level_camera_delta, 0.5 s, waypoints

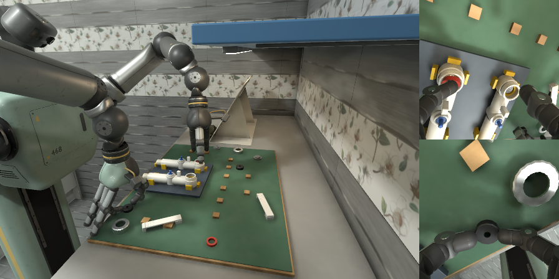R -224 380 478, 0 100 0, -66 0 -75, 20, tips 0 -21 129, 23 93 137, 0 16 130, -23 90 140. L -34 304 626, 3 95 -30, 6 -30 -95, 69, tips 0 44 144, 23 -101 131, 0 -43 145, -23 -103 129. Base. Camera 397, -1 37 93, 100 2 0

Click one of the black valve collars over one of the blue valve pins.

R500500500500500500485t500502499i500498501m500495498r500502499 L500507499500499501501t500500500i500498499m500500500r500500500 B500500500
